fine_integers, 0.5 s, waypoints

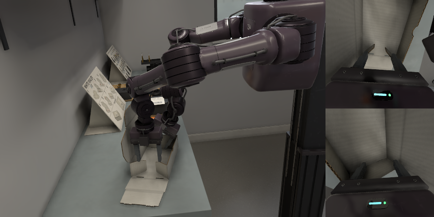R 491 -70 905, 47 -20 -86, 85 -16 50, 80. L 505 102 933, 0 -1 -100, -100 9 0, 69. Base. Camera 357 945 1476, 9 -92 -38, -99 -6 -8
49149,-6995,90496,20635,16670,3389,8044,50512,10191,93304,21112,-23138,51,6893,0,0,0

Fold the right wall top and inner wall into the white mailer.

49050,-5868,92162,20764,15730,4092,8045,50354,10449,92498,21107,-23132,-100,6969,-3,-6,-5
